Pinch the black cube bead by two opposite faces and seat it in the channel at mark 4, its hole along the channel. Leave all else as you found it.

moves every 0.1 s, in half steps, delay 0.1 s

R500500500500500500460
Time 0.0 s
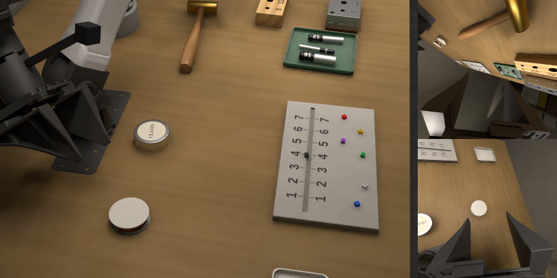C543 R456629382543572446473453416075 L508630504522568430575534556075

R521500506499490504460
R551502516497472513460
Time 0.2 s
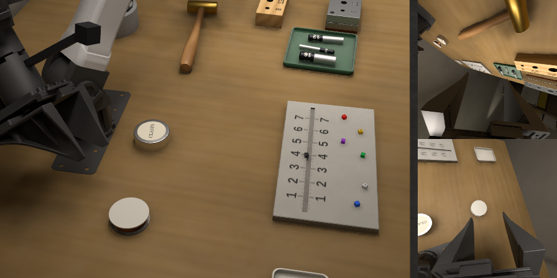C543 R456629382543572446474453416050 L508630504522568430575534556075

R581506525494454521482
R601508531491442524500
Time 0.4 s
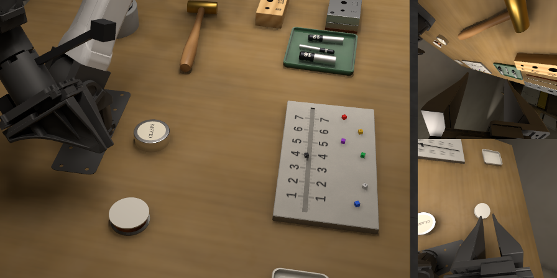C543 R462629384545574450486450414020 L508630504522568430575534556075

R601510531488438527500
R591512525486438527500
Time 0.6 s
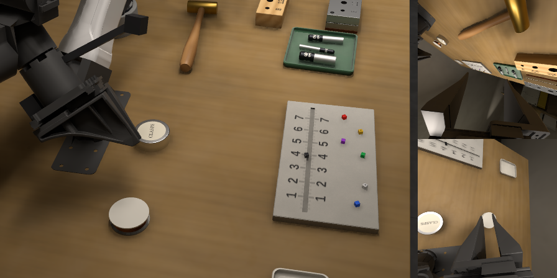C543 R470630386548575455503447415020 L508630504522568430575534556075

R585510523484440526500
R586506524484438526500
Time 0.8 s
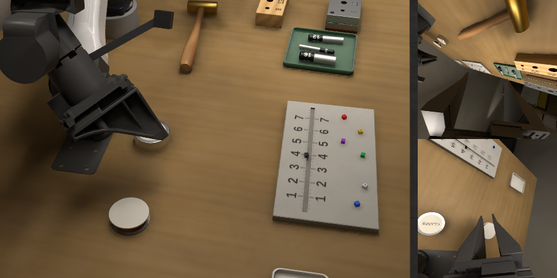C543 R481631390551578463531444423020 L508630504522568430575534556075

R584502527481436526500
R574502520478438523500
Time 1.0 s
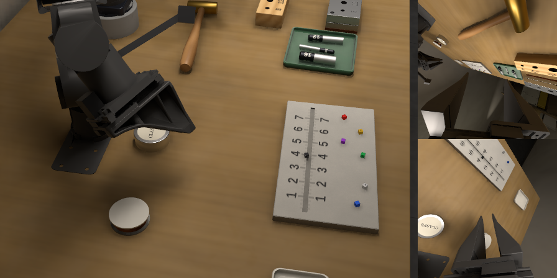C543 R490631393552580471551443436020 L508630504522568430575534556075

R573504521478434521500
R572504523476432519500
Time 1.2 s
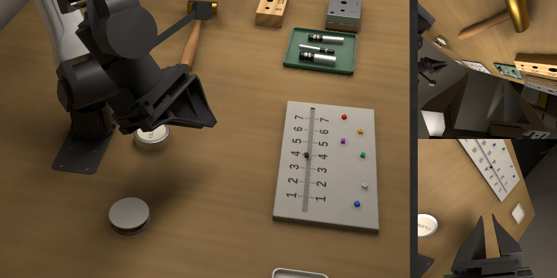C543 R496631394551582474564443448020 L508630504522568430575534556075

R568506525478432518500
R563510524476432517500
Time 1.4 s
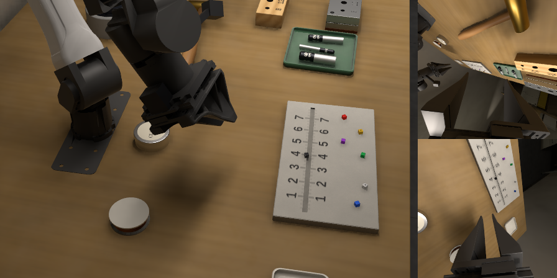C543 R505632397551584480579445473020 L508630504522568430575534556075

R558512521476432514500
R555512522474432513500
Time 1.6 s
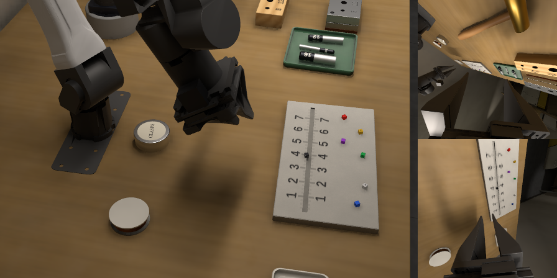C543 R509633398550585483585448490020 L508630504522568430575534556075

R552510519474432513500
R547512518473432511500
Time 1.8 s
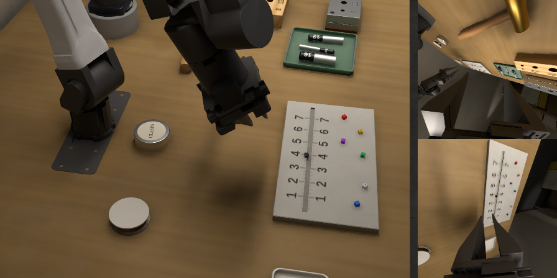C543 R515634400550585487586451514020 L508630504522568430575534556075

R543512517471432510500
R537512515472432508500
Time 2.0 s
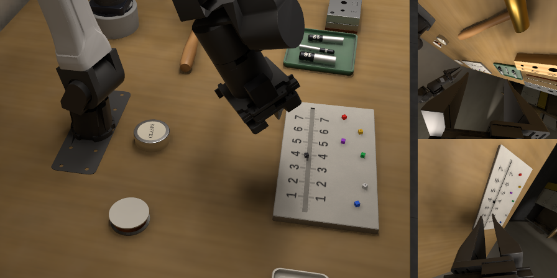C543 R521635403550586492580458543020 L508630504522568430575534556075

R535512511471432507500
R535510505469432503500
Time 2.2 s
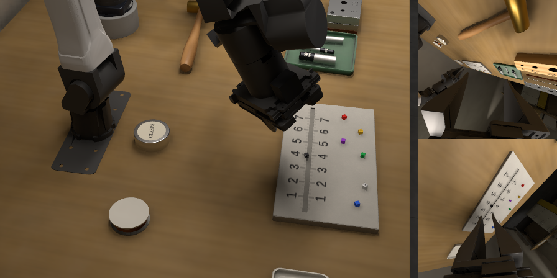C543 R525636404549587495570465563020 L508630504522568430575534556075

R530510504470430502500
R526510506473430498500
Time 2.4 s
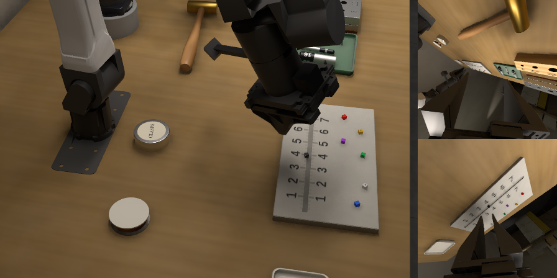C543 R528637405549587497554473580020 L508630504522568430575534556075

R521514506473430498500
R512518507471434497500
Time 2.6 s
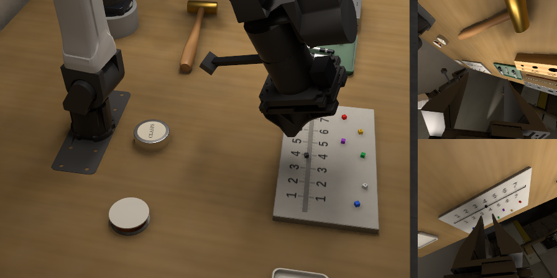C543 R530638405549587500533481592020 L508630504522568430575534556075

R506516505473436496500
R505512504475440493500
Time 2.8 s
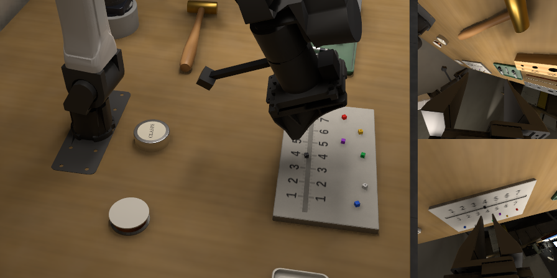C543 R531640406549587502517488598020 L508630504522568430575534556075

R506518502484458495500
R507530504
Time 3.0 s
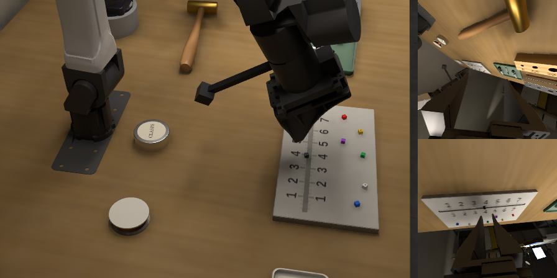C543 R532641406551586506493498600020 L508630504522568430575534556075

R506528502497494500500
R504516501
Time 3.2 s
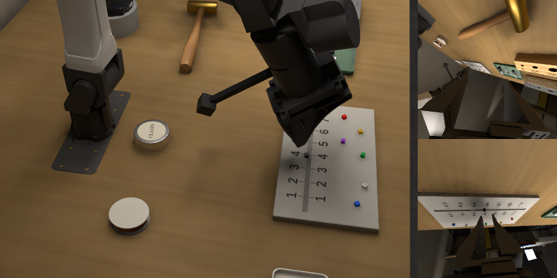C543 R532644406551586506488500599020 L508630504522568430575534556075

hold
hold
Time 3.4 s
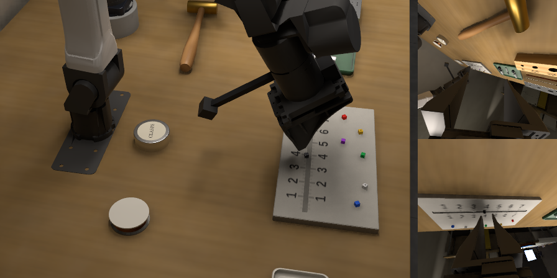C543 R533645406551586506488500599020 L508630504522568430575534556075

hold
R504506501498500499500
R510510500500502497500
R516514500499504494500
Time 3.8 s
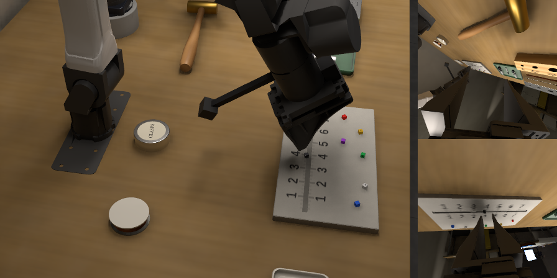C543 R533645406551586506488500599020 L508630504522568430575534556075

R516516500498504493500
R511518499
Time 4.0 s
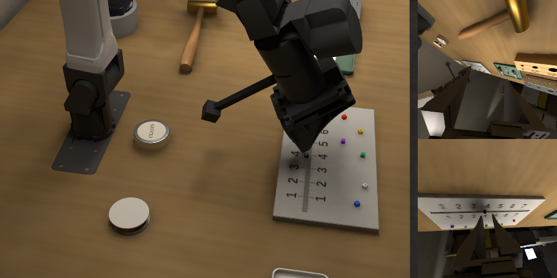C543 R534646406553585505489501599020 L508630504522568430575534556075

R504518498498504496500
R503512500
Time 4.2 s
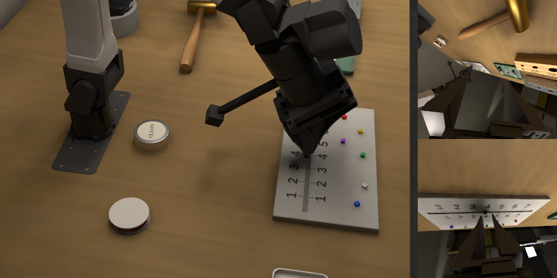C543 R536648406555584504490502600020 L508630504522568430575534556075

R500508500500502497500
R502504501
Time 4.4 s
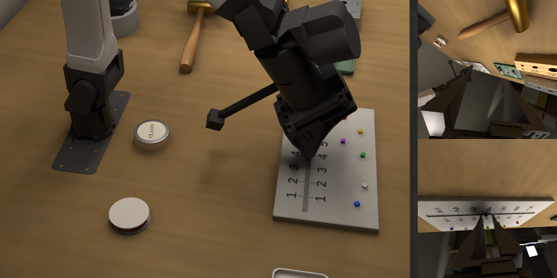C543 R536649406556583503492502600020 L508630504522568430575534556075

hold
hold
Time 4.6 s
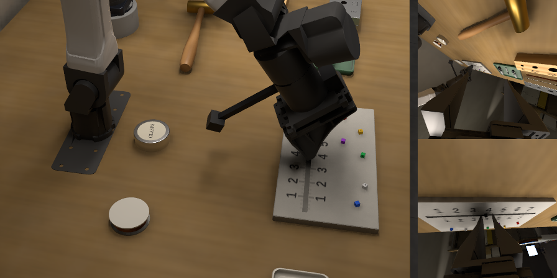C543 R536649406557582503492503600020 L508630504522568430575534556075

R500500500500500500486
hold
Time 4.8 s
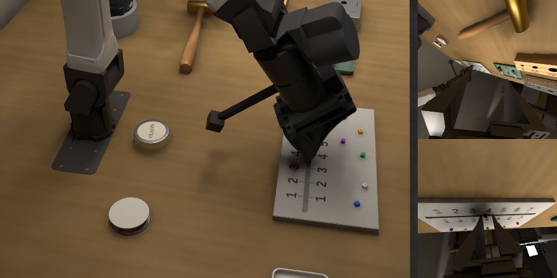C543 R536650406556582503492502600020 L508630504522568430575534556075

hold
R500500500500500500497
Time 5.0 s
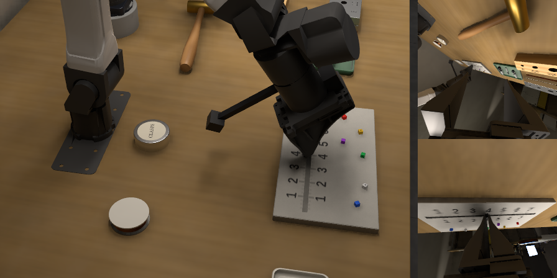C543 R536650406556582503492502600005 L508630504522568430575534556075

hold
R500500503
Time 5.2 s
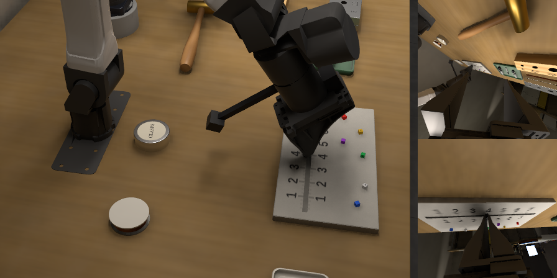C543 R536650405557582503492502600005 L508630504522568430575534556075

R500498503500500500504
R500494500501506496500
R500486500501512493500
R500478503500520487500
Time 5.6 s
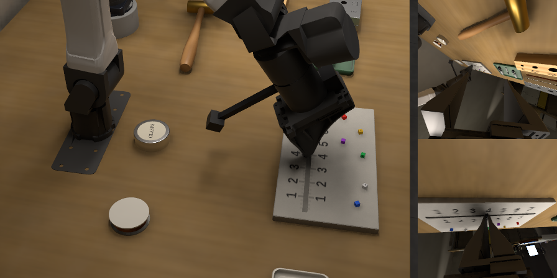C543 R536649406557582502493502600005 L508630504522568430575534556075

R503474503500524484500
R506478502501528483500
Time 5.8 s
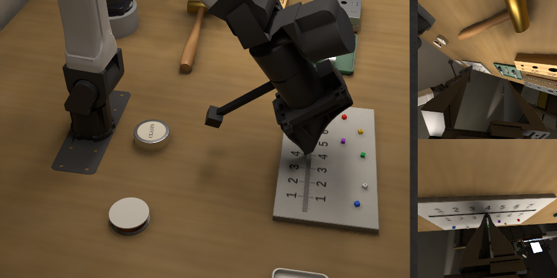C543 R536648406559581500497502600005 L508630504522568430575534556075

R509486502503528484500
R506498502503524487500
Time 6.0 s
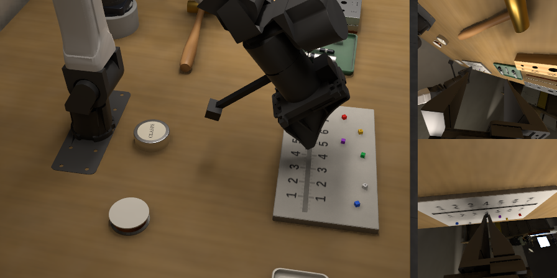C543 R537645406564576493509502600005 L508630504522568430575534556075

R504506501502516488500
R500514500499508494500
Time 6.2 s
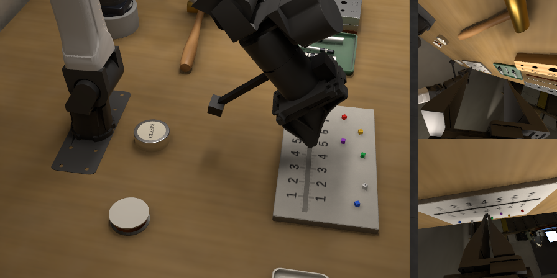C543 R537644406567574488517500598005 L508630504522568430575534556075

R498516499
R500512500500502500500
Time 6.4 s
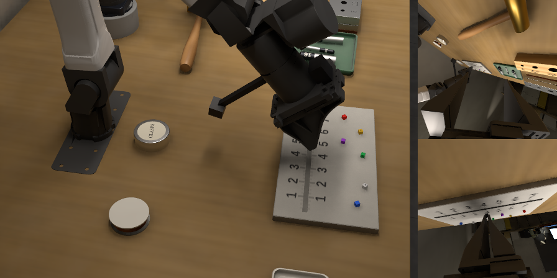C543 R537646406568572486521500598005 L508630504522568430575534556075

R500508500
hold
